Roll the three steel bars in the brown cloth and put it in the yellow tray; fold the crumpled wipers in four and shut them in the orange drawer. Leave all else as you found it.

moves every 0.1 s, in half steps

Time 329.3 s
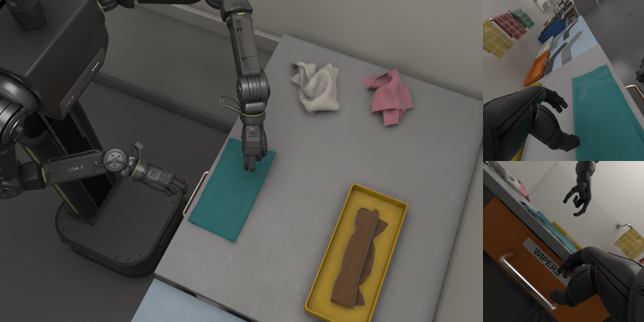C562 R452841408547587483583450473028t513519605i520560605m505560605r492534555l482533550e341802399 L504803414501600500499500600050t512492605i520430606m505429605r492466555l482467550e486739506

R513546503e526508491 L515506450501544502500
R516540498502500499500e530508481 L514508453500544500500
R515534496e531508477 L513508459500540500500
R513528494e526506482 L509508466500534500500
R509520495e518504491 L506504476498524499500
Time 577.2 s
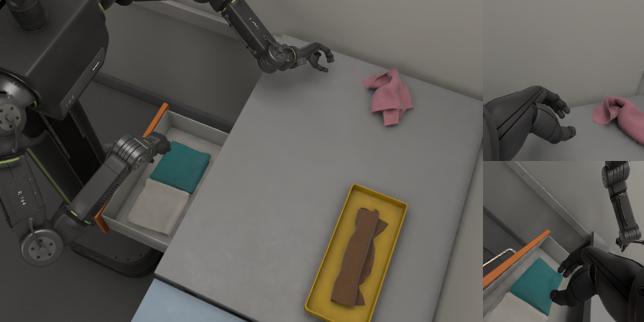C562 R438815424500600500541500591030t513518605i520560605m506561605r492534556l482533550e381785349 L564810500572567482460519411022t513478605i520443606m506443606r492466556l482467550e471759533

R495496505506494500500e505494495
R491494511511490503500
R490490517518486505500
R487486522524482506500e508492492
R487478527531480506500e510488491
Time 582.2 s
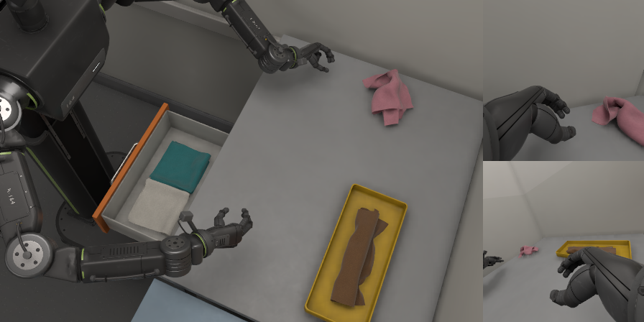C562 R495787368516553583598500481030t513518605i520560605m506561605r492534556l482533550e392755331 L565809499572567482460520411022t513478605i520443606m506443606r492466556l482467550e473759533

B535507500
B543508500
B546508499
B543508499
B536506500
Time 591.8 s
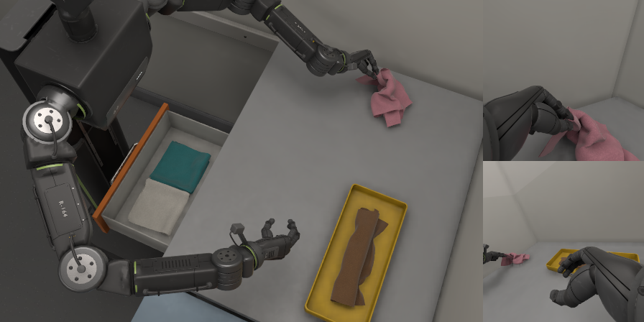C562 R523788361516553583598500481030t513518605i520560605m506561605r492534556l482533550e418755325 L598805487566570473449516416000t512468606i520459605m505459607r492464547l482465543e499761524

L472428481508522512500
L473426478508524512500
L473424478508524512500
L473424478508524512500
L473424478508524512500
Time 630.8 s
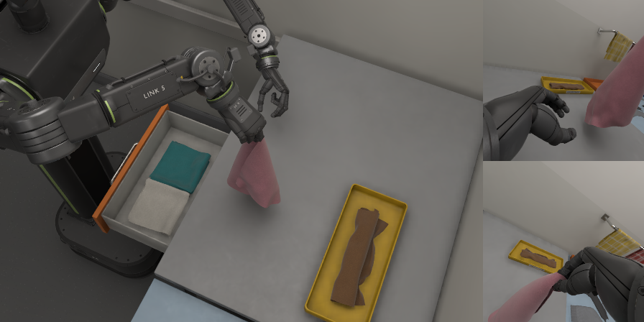C562 R505728389509599508575499434000t513532606i520540605m506542606r491536547l482535543e416683363 L517790444462553425411500546027t512480605i520441606m505441605r492466555l482467550e468746544

R496498487510546493500e502476537
R496498487510546493500
R496498487510544493500
R496498487509544493500
R494500487509544493500
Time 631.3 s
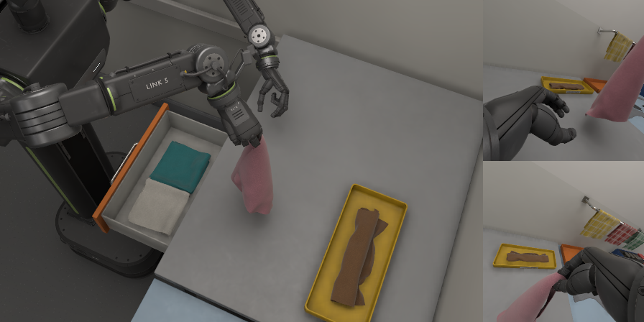C562 R506728387516598511552501415000t513532606i520540605m506542606r491536547l482535543e417680369 L517790444462553425411500546027t512480605i520441606m505441605r492466555l482467550e468746544

R494500487509546493500
R494500487509546495500e513496532
R495500489509546495500e511490539
R497498488509546493500e511492539
R497496488509544493500e513498532
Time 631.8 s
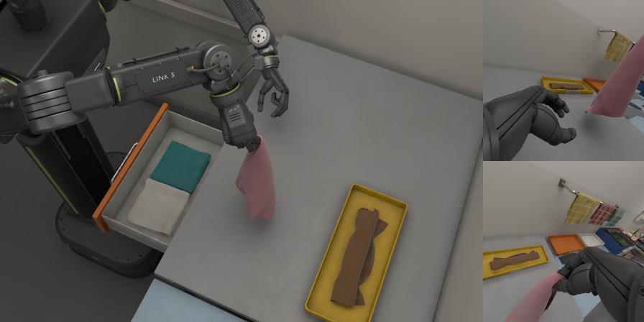C562 R506728384524596511521506402000t513532606i520540605m506542606r491536547l482535543e418678374 L517790444462553425411500546027t512480605i520441606m505441605r492466555l482467550e468746544

R497498488509544493500e514502529
R495498489509538493500e512500528
R495498491507530494500e510498526
R496498495503520497500
hold
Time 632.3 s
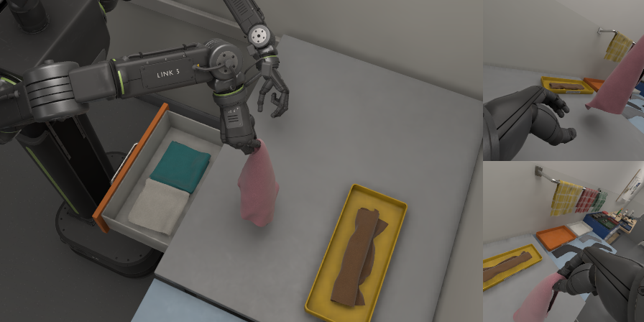C562 R506728383529595510500510401000t513532606i520540605m506542606r491536547l482535543e420678379 L517790444462553425411500546027t512480605i520441606m505441605r492466555l482467550e468746544

hold
hold
hold
hold
hold
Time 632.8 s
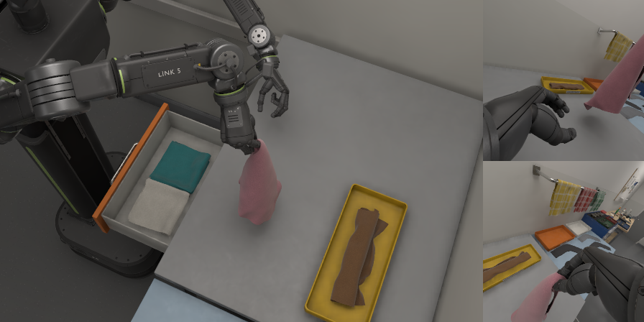C562 R506728383529595509498510401000t513532606i520540605m506542606r491536547l482535543e420678380 L517790444462553425411500546027t512480605i520441606m505441605r492466555l482467550e468746544

R495500497
hold
R495500497
hold
R496500499
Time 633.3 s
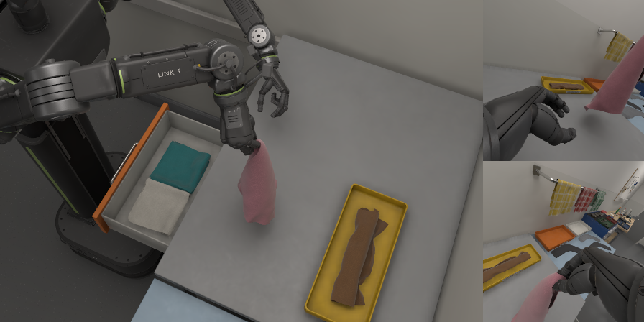C562 R506728382529595509498510401000t513532606i520540605m506542606r491536547l482535543e420678380 L517790444462553425411500546027t512480605i520441606m505441605r492466555l482467550e468746544

hold
hold
hold
hold
hold
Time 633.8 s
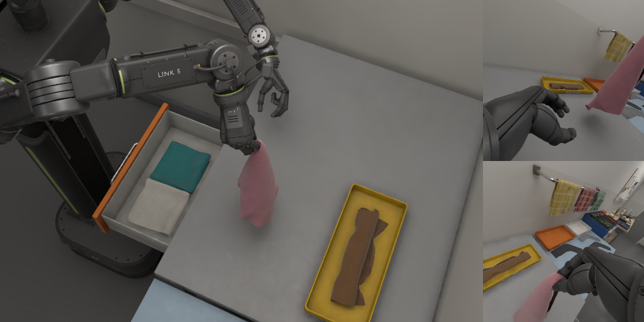C562 R506728382529595509498510401000t513532606i520540605m506542606r491536547l482535543e420678380 L517790444462553425411500546027t512480605i520441606m505441605r492466555l482467550e468746544

hold
R496498499
hold
hold
hold
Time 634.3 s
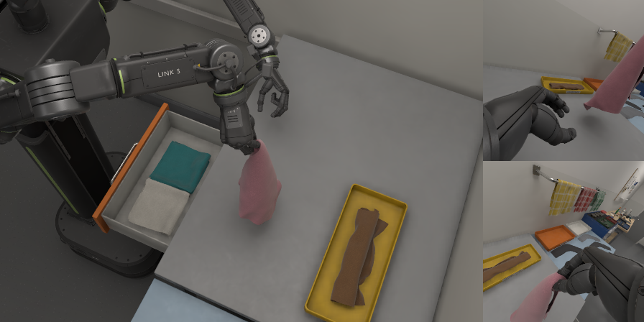C562 R506728382529595509498510401000t513532606i520540605m506542606r491536547l482535543e420678380 L517790444462553425411500546027t512480605i520441606m505441605r492466555l482467550e468746544

hold
hold
hold
hold
hold
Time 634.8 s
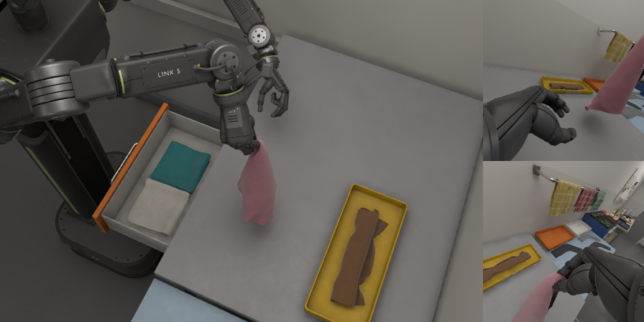C562 R506728382529595509498510401000t513532606i520540605m506542606r491536547l482535543e420678380 L517790444462553425411500546027t512480605i520441606m505441605r492466555l482467550e468746544

hold
hold
hold
hold
hold
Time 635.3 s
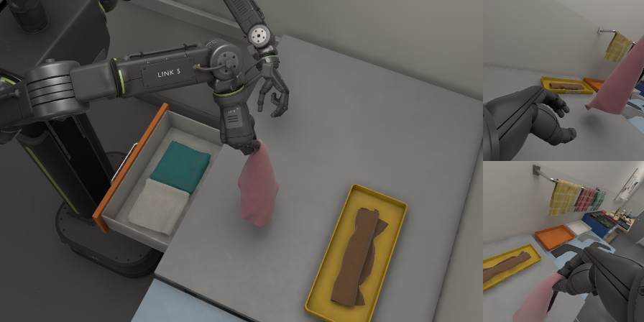C562 R506728382529595509498510401000t513532606i520540605m506542606r491536547l482535543e420678380 L517790444462553425411500546027t512480605i520441606m505441605r492466555l482467550e468746544

hold
hold
hold
hold
hold
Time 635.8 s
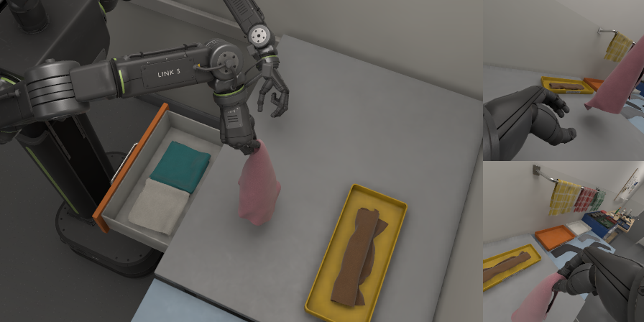C562 R506728382529595509498510401000t513532606i520540605m506542606r491536547l482535543e420678380 L517790444462553425411500546027t512480605i520441606m505441605r492466555l482467550e468746544

hold
hold
hold
hold
hold
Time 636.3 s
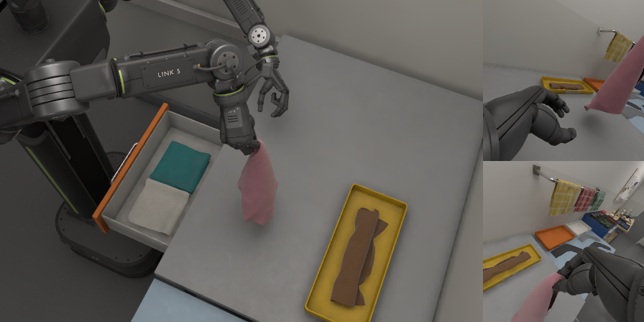C562 R506728382529595509498510401000t513532606i520540605m506542606r491536547l482535543e420678380 L517790444462553425411500546027t512480605i520441606m505441605r492466555l482467550e468746544

hold
hold
hold
hold
hold
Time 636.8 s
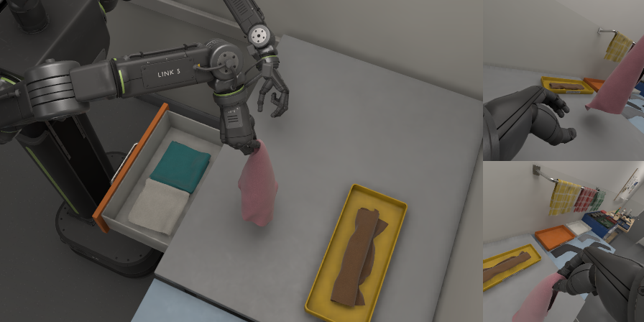C562 R506728382529595509498510401000t513532606i520540605m506542606r491536547l482535543e420678380 L517790444462553425411500546027t512480605i520441606m505441605r492466555l482467550e468746544

hold
hold
hold
hold
hold
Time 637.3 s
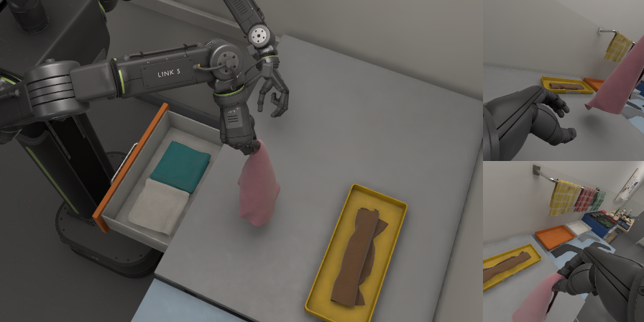C562 R506728382529595509498510401000t513532606i520540605m506542606r491536547l482535543e420678380 L517790444462553425411500546027t512480605i520441606m505441605r492466555l482467550e468746544

hold
hold
hold
hold
hold
